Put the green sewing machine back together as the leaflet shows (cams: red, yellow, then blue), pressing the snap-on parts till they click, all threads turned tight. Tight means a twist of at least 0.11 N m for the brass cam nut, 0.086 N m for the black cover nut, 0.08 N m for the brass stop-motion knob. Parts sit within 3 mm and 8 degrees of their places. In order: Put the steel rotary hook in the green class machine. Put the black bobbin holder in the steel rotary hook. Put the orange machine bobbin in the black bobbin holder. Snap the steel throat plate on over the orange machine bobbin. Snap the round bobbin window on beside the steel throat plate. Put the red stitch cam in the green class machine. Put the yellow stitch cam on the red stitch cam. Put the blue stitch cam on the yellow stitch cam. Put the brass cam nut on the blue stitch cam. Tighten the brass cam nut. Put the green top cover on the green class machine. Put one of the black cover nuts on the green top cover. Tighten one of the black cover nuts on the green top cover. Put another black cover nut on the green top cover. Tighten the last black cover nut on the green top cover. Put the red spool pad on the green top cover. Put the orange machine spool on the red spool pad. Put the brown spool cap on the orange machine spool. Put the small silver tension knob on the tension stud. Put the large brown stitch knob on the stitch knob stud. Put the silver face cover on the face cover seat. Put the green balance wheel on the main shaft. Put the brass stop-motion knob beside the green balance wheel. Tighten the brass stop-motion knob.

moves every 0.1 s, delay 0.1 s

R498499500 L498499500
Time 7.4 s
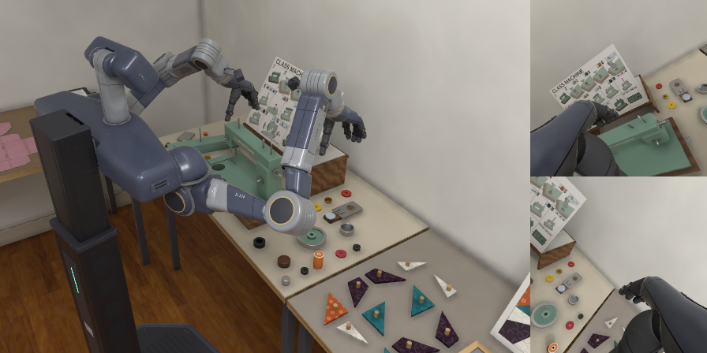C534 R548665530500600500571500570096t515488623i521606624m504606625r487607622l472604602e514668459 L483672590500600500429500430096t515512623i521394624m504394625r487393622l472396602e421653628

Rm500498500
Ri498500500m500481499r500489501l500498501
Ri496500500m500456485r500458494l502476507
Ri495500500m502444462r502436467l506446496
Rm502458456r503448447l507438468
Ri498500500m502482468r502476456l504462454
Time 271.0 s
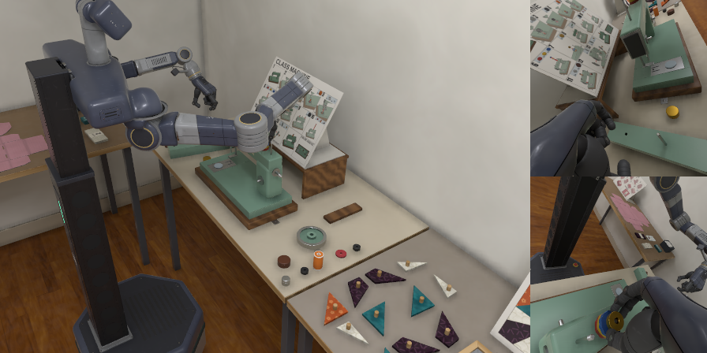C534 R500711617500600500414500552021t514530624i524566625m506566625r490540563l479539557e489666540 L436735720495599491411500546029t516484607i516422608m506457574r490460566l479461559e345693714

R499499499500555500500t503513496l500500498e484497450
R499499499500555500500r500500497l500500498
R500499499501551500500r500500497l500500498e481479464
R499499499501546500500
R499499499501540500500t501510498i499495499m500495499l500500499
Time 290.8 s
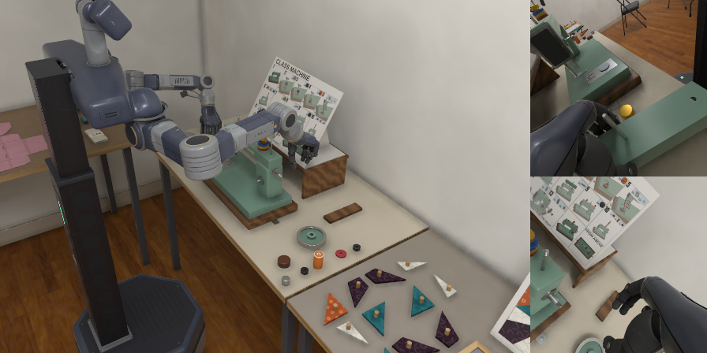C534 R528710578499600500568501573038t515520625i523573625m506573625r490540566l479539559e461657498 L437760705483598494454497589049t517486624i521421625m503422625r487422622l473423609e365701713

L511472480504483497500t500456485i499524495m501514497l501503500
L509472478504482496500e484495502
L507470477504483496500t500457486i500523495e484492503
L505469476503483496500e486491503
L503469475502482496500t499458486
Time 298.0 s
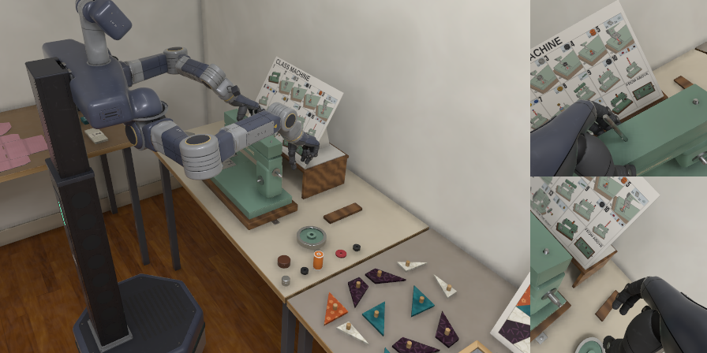C534 R528710577499600500568501573038t515520625i523573625m506573625r490540566l479539559e461656498 L489711634512598481415500447050t515486624i521422626m504422625r487421622l473422609e415671694

L499501500
L499500500
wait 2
L498500500t500479497i499511499m501506499r500502500l500502500
Lt499500500i500501500m500501500r500501500l499500500
Lt500501500i500498500m500498500r500498500l500498500
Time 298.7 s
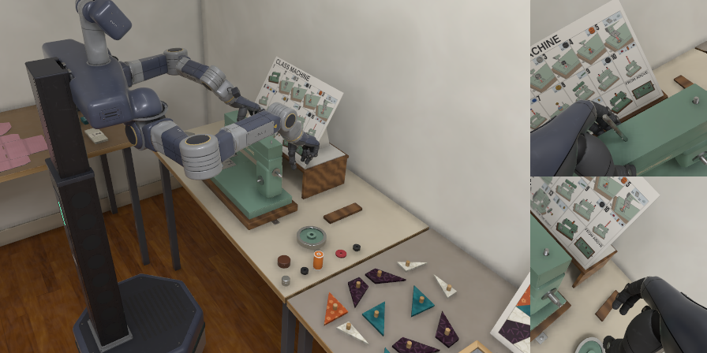C534 R528710577499600500568501573038t515520625i523573625m506573625r490540566l479539559e461656498 L489712634512598481415500447051t515487625i521421626m504421626r487421622l473422609e415671694

Lt500502500i500497500m500497500r500497500l500497500
Lt500502500i500496500m500496500r500496500l500496500
Lt500508499i500493500m500493500r500492500l500492500
Lt500509500i500491500m500491500r500491500l500492500
Lt500505500i500495500m500495500r500495500
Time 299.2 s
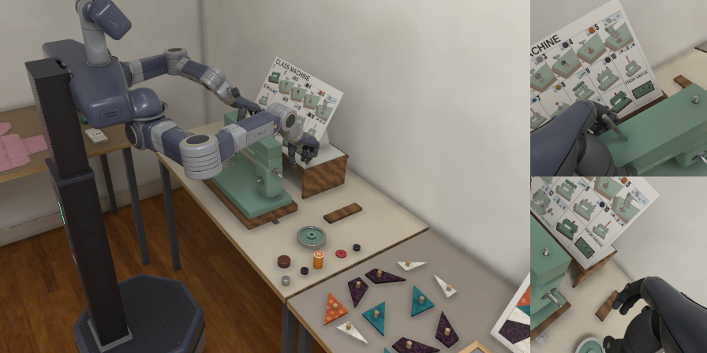C534 R528710577499600500568501573038t515520625i523573625m506573625r490540566l479539559e461656498 L489712634512598482415500447063t515493624i521415626m504415626r487415622l472415609e415671694

Lt500501500
Lt500498500
Lt500498500
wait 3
R498502497500502499500t500499500i500501500m500502500 L498496501
R498507493500504499500 L498491501
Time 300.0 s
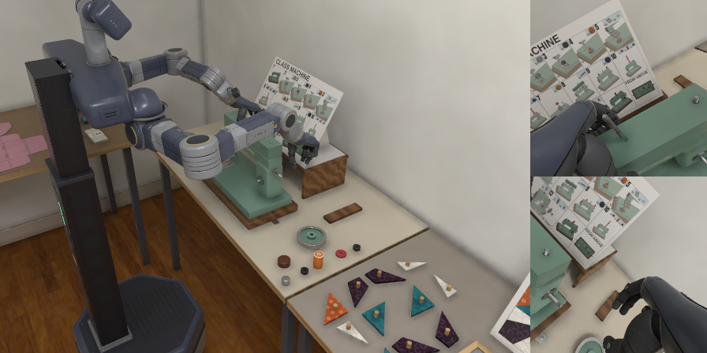C534 R528710577500600500569500572039t515520625i523573625m506574625r490540566l479539559e461656497 L489712634512598481415500447069t515495624i521411626m504411626r487411622l473411609e415671694

R498513488500508500500 L498484500e501491499
R498518482499512500500 L498478501e500487500
R499522480499515500500 L496475505500501500500e497487503
R500525479499517500500 L493475510500502500500e493489507
R500526480499518500500 L487481519500504500500e484494516
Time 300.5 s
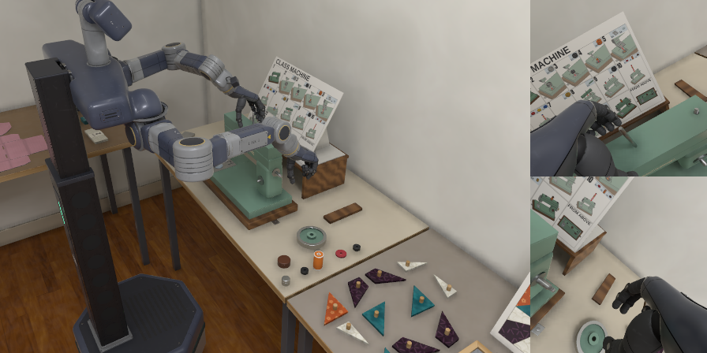C534 R528720568499600499583501556041t514519625i523574625m506575625r490540566l479539559e457656495 L488702636512598481415500448069t515495624i521411626m504411626r487411622l473411609e415666695

R501525481500518499500 L481490529500506501500e474502525
R501523482500518499500 L476498536500508501500e464508531
R501522482499518499500 L473504540500509500500e458513531
R500521483499518499500 L472509543501509500500e454516529
R500520483500518499500e502509500 L472509543501509500500e452516524
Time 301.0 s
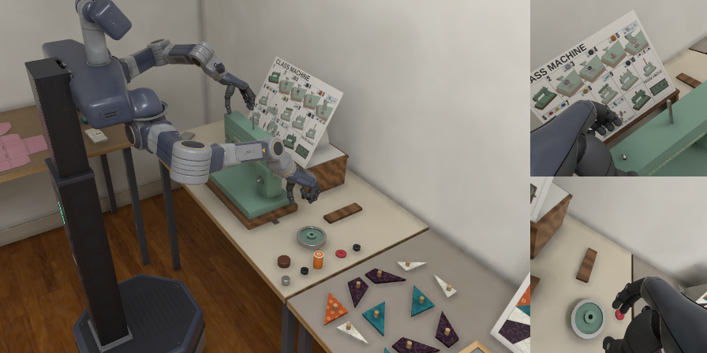C534 R529734558500600498597501525041t514519625i523574625m506575625r490540566l479539559e456657493 L476699654508598481409500460069t515495624i521411626m504411626r487411622l473411609e399668708

R500519482500518500500e502516499 L472508542501508501500e450517520
R501517482500518500500e502520499 L473507542501508501500e450516515
R500517482500519500500e502518500 L473507543502508500500e453516509
R499516482499518499500e503515501 L473506544502507500500e453516506
R500514482499518499500 L473504544502507500500e457512502
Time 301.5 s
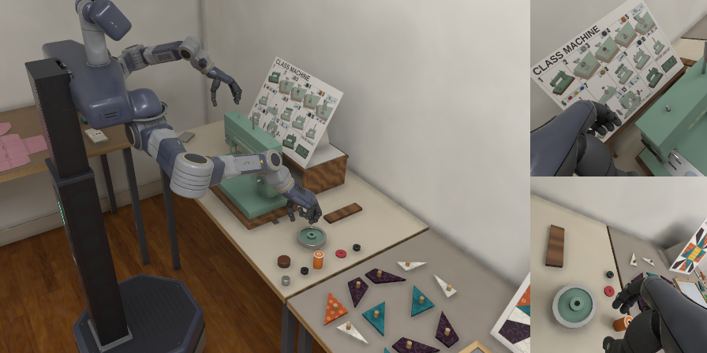C534 R530744548499600499600501490041t514519625i523574625m506575625r490540566l479539559e456666492 L462704677505598482403500474069t515495624i521411626m504411626r487411622l473411609e371677718

R500513482500518500500 L473502544502507500500e460513499
R499513482500518500500 L473502543502507500500e463512497
R499513482500518500500 L473503543502507500500e467511495
R500512482500518500500 L473503544502506500500e471511494
R500511482500518499500 L474504543503506499500e476510493
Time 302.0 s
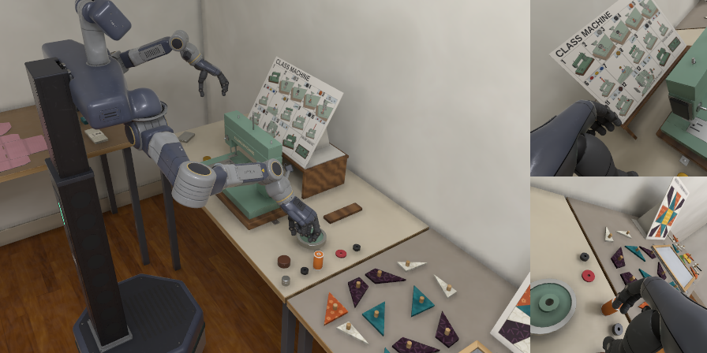C534 R530752538499600499590500457041t514519625i523574625m506575625r490540566l479539559e457673493 L447706702504599485401502487069t515495624i521411626m504411626r487411622l473411609e349684717

R500510482500518499500 L477506538503505499500e482507494
R500510483500518500500 L480505532502504500500
R501510483500518500500 L485504522502503500500
R501509483500517500500 L490502513502502500500
R501508485500515500500 L495500506
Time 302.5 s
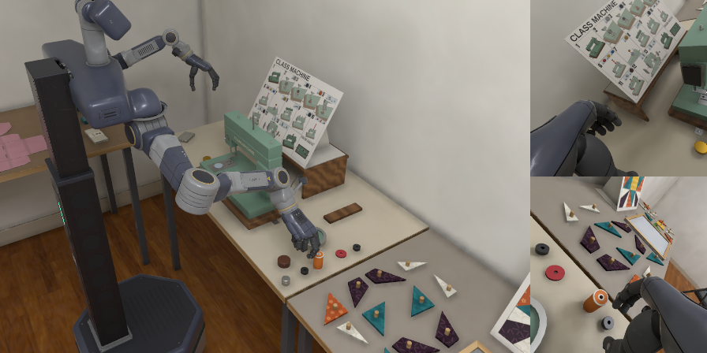C534 R531758528500600500570500429041t514519625i523574625m506575625r490540566l479539559e458680495 L437709719504599489400503495069t515495624i521411626m504411626r487411622l473411609e339689714

R502507488500513500500
R502505492500510500500
R501503495500506500500e505501504
R500501497500503500500
hold
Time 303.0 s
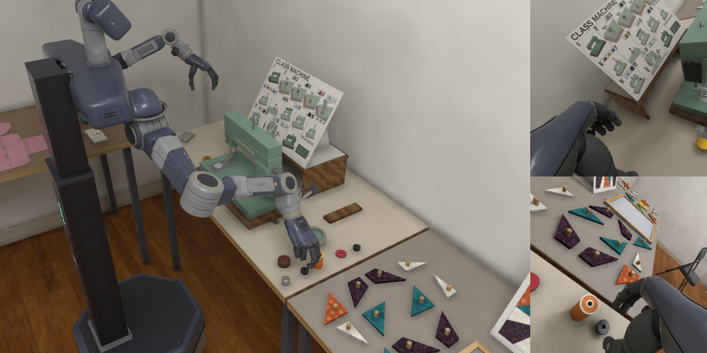C534 R532761523499600500555500416041t514519625i523574625m506575625r490540566l479539559e461683497 L436709720503599489400503495069t515495624i521411626m504411626r487411622l473411609e338689714

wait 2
R499499500 L499500500
hold
L500501500
hold
L499500499
hold
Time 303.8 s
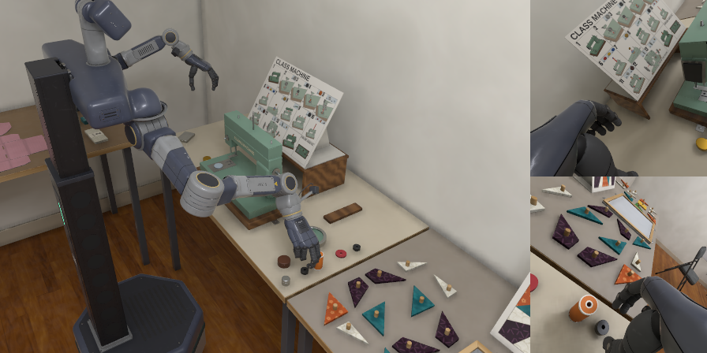C534 R532761523499600500555500416041t514519625i523574625m506575625r490540566l479539559e461683497 L436709720503599489400503495069t515495624i521411626m504411626r487411622l473411609e338689714

hold
R499504500
R499509499
R498515499
R498520499
R499519499
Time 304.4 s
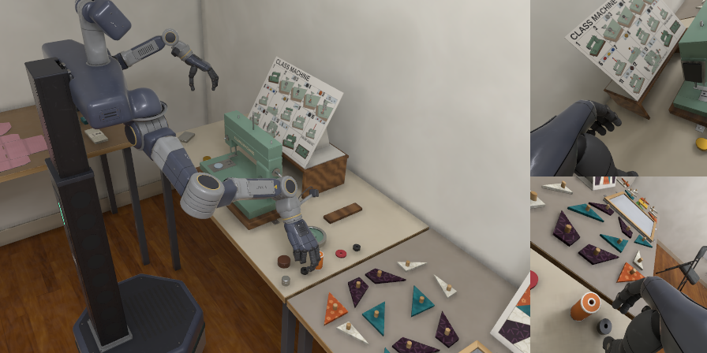C534 R532766523499600500555500416041t514519625i523574625m506575625r490540566l479539559e461687498 L436709720503599489400503495069t515495624i521411626m504411626r487411622l473411609e338689714

R499515500e503505504
R499509500e503502503
R499505500
hold
hold
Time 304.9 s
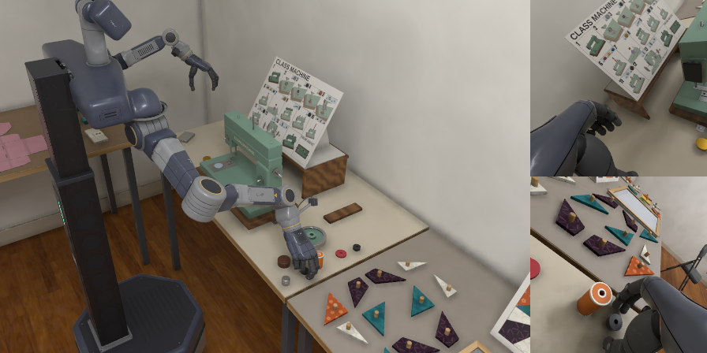C534 R532772523499600500555500416041t514519625i523574625m506575625r490540566l479539559e461689499 L436709720503599489400503495069t515495624i521411626m504411626r487411622l473411609e338689714

R499499499
hold
Rt501505500i500497500m500496500
Rt501506500i500496500m500495500
R500499499m500495500
Rt500504500i500496500m500495500
Ri500499500m500499499
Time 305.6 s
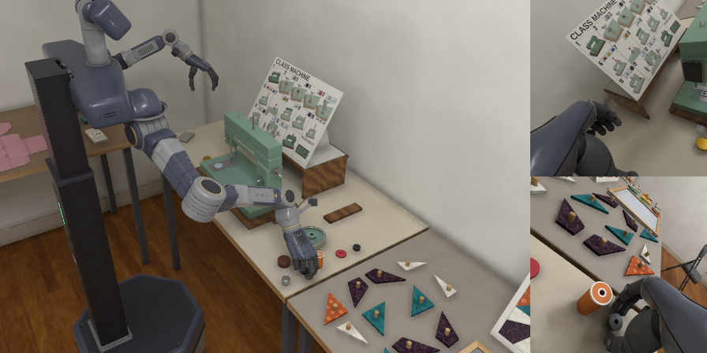C534 R532773522499600500555500416032t515524625i523571625m506571625r490540566l479539559e461689499 L436709720503599489400503495069t515495624i521411626m504411626r487411622l473411609e338689714

Rt500509498i500497500m500496499r500500499l500501499
Rt500505500i500494500m500495500r500500501l500500501
Ri500489500m500490500
Rt500499501m500497501r500500501
Rt501506498i500501499m500500499r500500499l500500499
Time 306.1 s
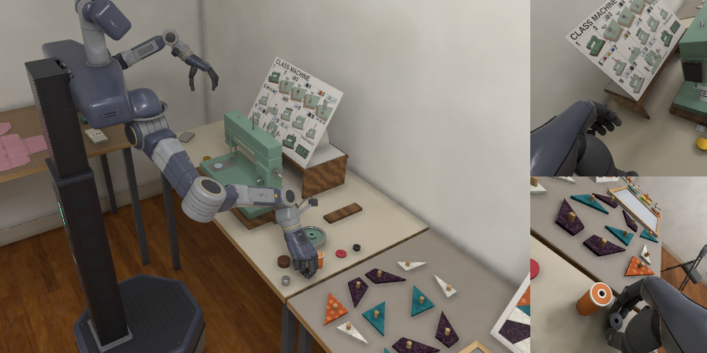C534 R532772522499600500555500416020t515530624i524564625m506564625r490540566l479539560e461689499 L436709720503599489400503495069t515495624i521411626m504411626r487411622l473411609e338689714

Rt502516495i499501499m500499498r500500497l501500497
Rt502519494i499499498m500497497
Rt501511497r500500497l501501497
Rt500510497i499492498m500492497r500500497l501501497
Ri499491498r500500497
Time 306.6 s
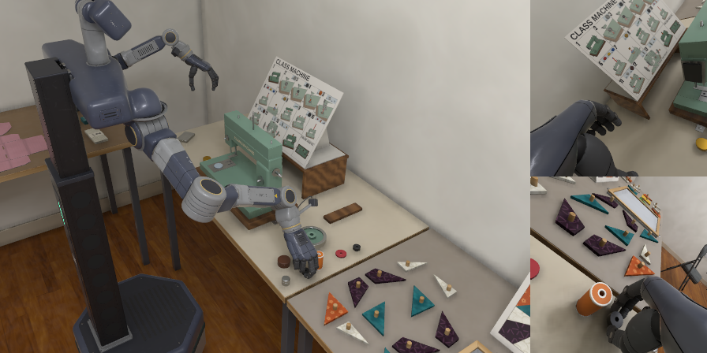C534 R532773522499600500555500416017t516534623i524566625m506566625r490540563l479539556e461689499 L436709720503599489400503495069t515495624i521411626m504411626r487411622l473411609e338689714

Rt500511497r500500497l500500498
Rt500513496m500493498r500500497l500500498
R499499500t501514496l500500498
R499496500t501515495r500501497l500501498
R499491500
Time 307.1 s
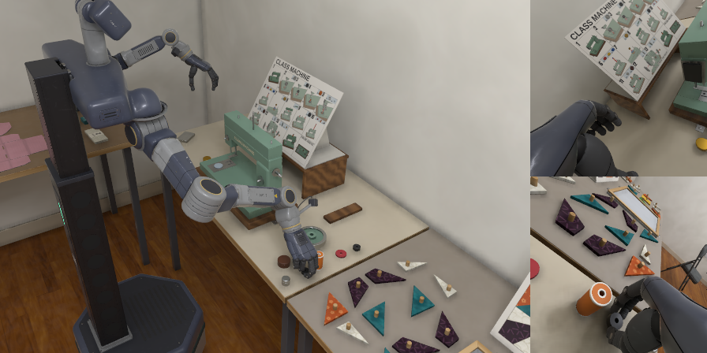C534 R532773522499600500555500416017t515532624i524564625m506564625r491540559l479540553e461689499 L436709720503599489400503495069t515495624i521411626m504411626r487411622l473411609e338689714

R500482502500498501500m500492497
R501473506499495503500t502515495r499501499l500501499
R501464511499491505500i499492498e506477499
R500459517499488507500t502516495r499501499e508471500
R499457521499486508500r500502499e508473502
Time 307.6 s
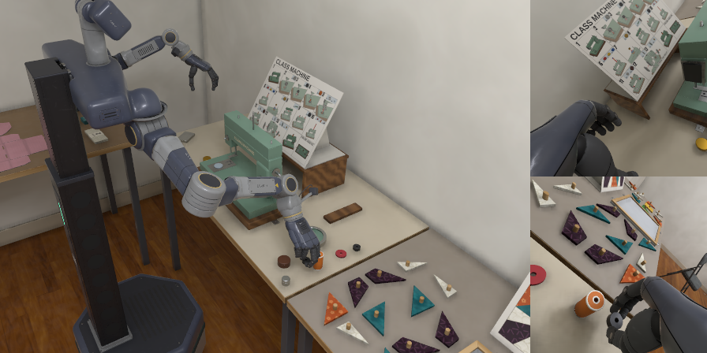C534 R532758526494600498563503422017t516533624i524565625m507564625r490541557l478541551e463679498 L436709720503599489400503495069t515495624i521411626m504411626r487411622l473411609e338689714

R498457524500485508500t501517494i498491497m499491496e507474503
R496459526501484507500e507474504
R495462527501484507500
R494464528502483507500
R494467529503483506500
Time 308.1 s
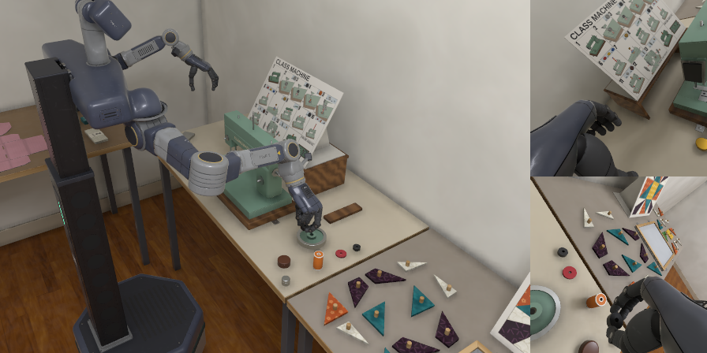C534 R530736540481598495582513444016t516533624i524564625m506564624r490543556l478541551e466666500 L436709720503599489400503495069t515495624i521411626m504411626r487411622l473411609e338689714

R493470530503483505500
R493473530504483505500e506488507
R493475530504483504500e505488506
R494477531504483504500e507492508
R494479531505483503500e507495508
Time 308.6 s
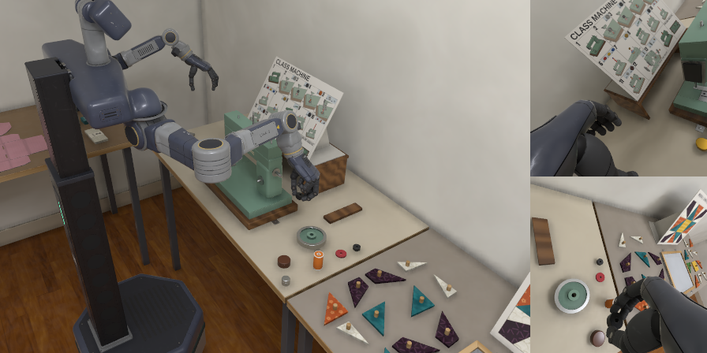C534 R527721557474596493594524475016t516533624i524564625m506564624r490543556l478541551e469660503 L436709720503599489400503495069t515495624i521411626m504411626r487411622l473411609e338689714

R493481531505483503500
R493482531505483503500
R493484531505483502500
R493486530505483502500
R493487530506483502500e509500511
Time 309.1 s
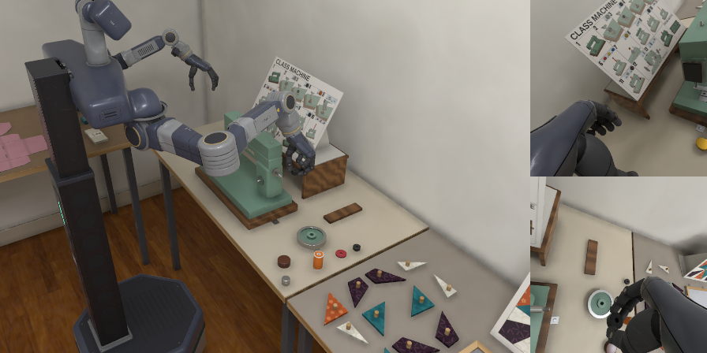C534 R523711575471596493595529509016t516533624i524564625m506564624r490543556l478541551e473660508 L436709720503599489400503495069t515495624i521411626m504411626r487411622l473411609e338689714

R494488529506484502500
R493489529505483501500
R493491529506483500500
R493492528506483500500
R493492528505483501500
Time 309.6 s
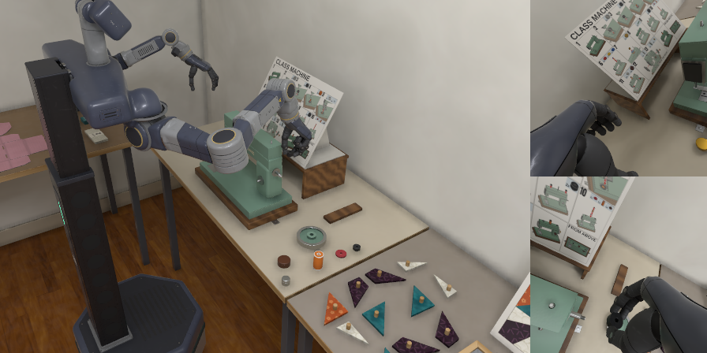C534 R520706590471596493587529539016t516533624i524564625m506564624r490543556l478541551e477661513 L436709720503599489400503495069t515495624i521411626m504411626r487411622l473411609e338689714

R492493528505483501500e510504515
R492494527506483500500e509503515
R492494526506483499500
R492495526505483499500m500492497
R491496526505483500500
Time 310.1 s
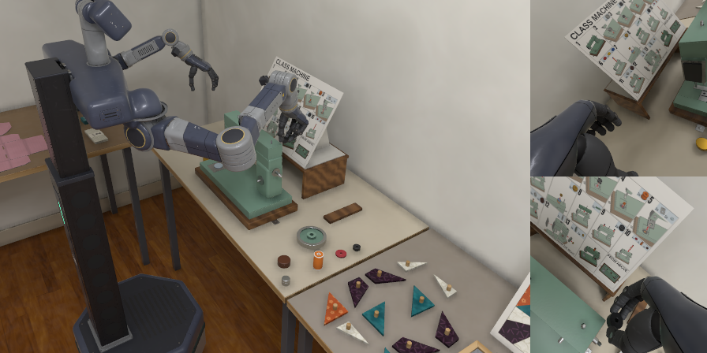C534 R516702607474596493567523571016t516533624i524564625m506564624r490543556l478541551e483665522 L436709720503599489400503495069t515495624i521411626m504411626r487411622l473411609e338689714

R491496525505483499500
R490496524505483499500
R490497523505483499500e507507517
R490497523505483499500e507506517
R489498522505483499500e506507518
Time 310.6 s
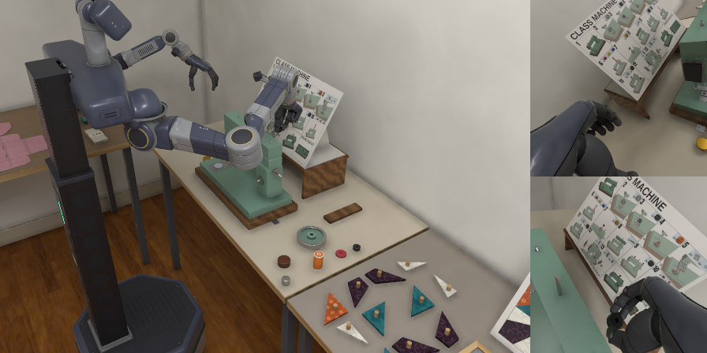C534 R512700621477597494540515591016t516533624i524564625m506564624r490543556l478541551e487669532 L436709720503599489400503495069t515495624i521411626m504411626r487411622l473411609e338689714

R488498522505483498500e506506519
R488498522505483498500e505506519
R487498520505483498500e505506520
R486499519504482498500e504506520
R485499518504482498500e504504521
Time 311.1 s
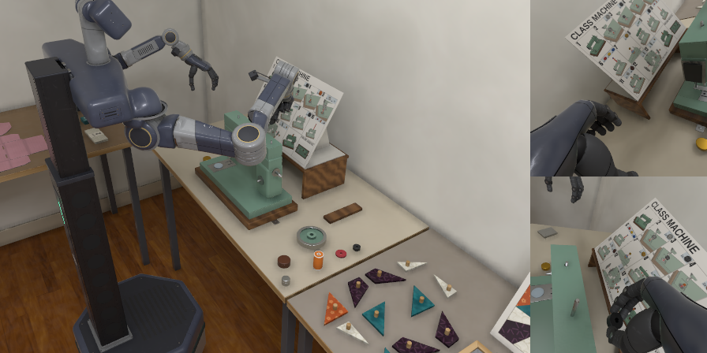C534 R506700632482598495511507599016t516533624i524564625m506564624r490543556l478541551e489672540 L436709720503599489400503495069t515495624i521411626m504411626r487411622l473411609e338689714

R484498518504483498500
R484499516503483497500
R483499515503483497500
R482499514503483497500
R481499512503482497500
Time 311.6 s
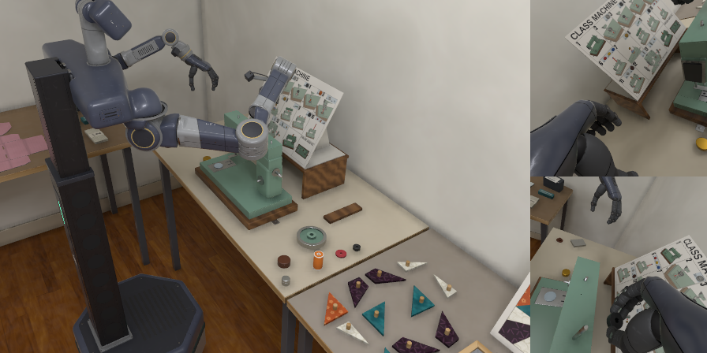C534 R498699643488599496478501597016t516533624i524564625m506564624r490543556l478541551e491674550 L436709720503599489400503495069t515495624i521411626m504411626r487411622l473411609e338689714

R481499511503482498500
R480499510503483497500e500500517
R480499509502483497500e500496517
R479500507502483497500
R479501506502483497500
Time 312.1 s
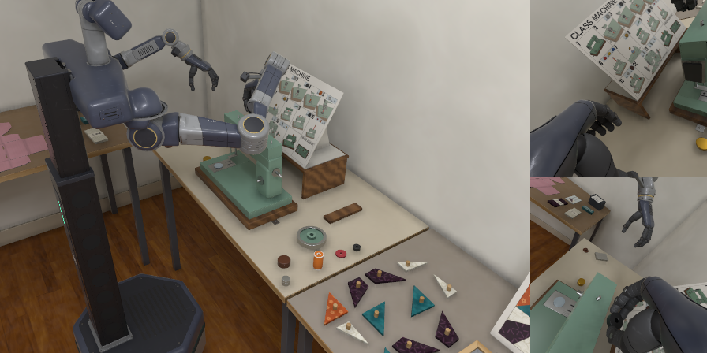C534 R488699649494600498446499584016t516533624i524564625m506564624r490543556l478541551e491674560 L436709720503599489400503495069t515495624i521411626m504411626r487411622l473411609e338689714

R479501505502485497500
R482502504501489497500
R486502502500493498500
R490501501500496499500
R495501500500498500500
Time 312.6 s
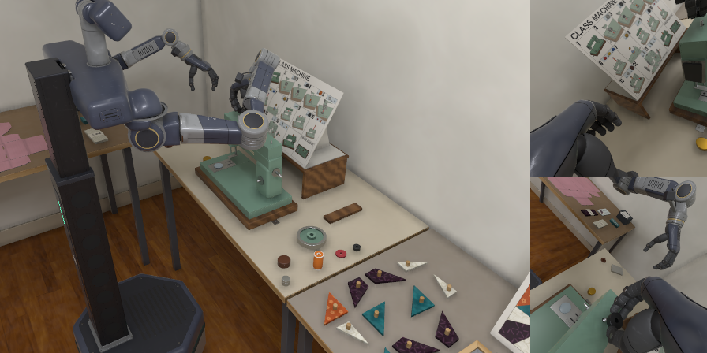C534 R478700653500600500427500569016t516533624i524564625m506564624r490543556l478541551e490675566 L436709721503599489400503495069t515495624i521411626m504411626r487411622l473411609e338689714

hold
hold
hold
R499499498
hold
R499500498501500500500
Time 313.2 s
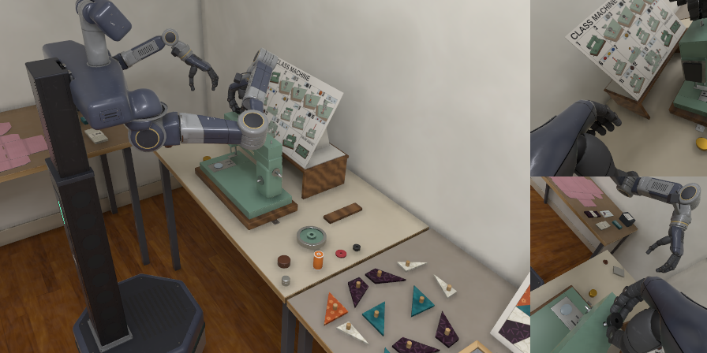C534 R477701653500600500426500567016t516533624i524564625m506564624r490543556l478541551e490675567 L436709721503599489400503495069t515495624i521411626m504411626r487411622l473411609e338689714

R499502497
R499504497
R499505498
R499506498
R499506498
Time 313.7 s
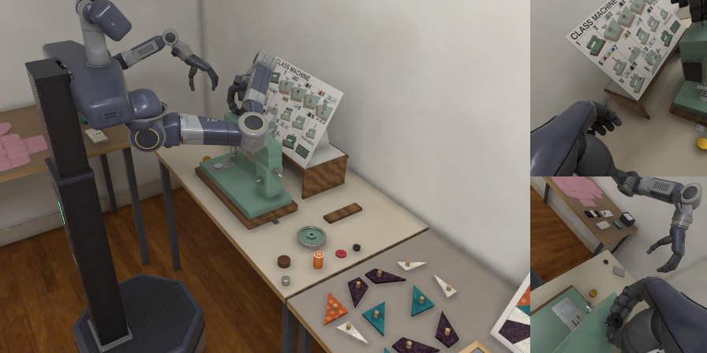C534 R476702653500600500426500567016t516533624i524564625m506564624r490543556l478541551e490677566 L436709720503599489400503495069t515495624i521411626m504411626r487411622l473411609e338689714

R499504499
R499502498
R499500498
hold
hold
R499500498500523500500e502496481
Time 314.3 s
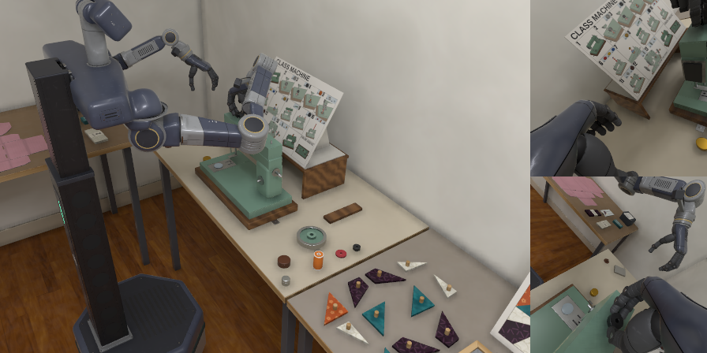C534 R476704653500600500426500567016t515533624i524564625m506564625r490543556l478541551e490678565 L436709721503599489400503495069t515495624i521411626m504411626r487411622l473411609e338689714

R499500498500545500500
R499500498501550500500
R500500498501547500500e501483477
R500500498500546500500 Le502498501
R500500499500546500500e500491504 Le501496500
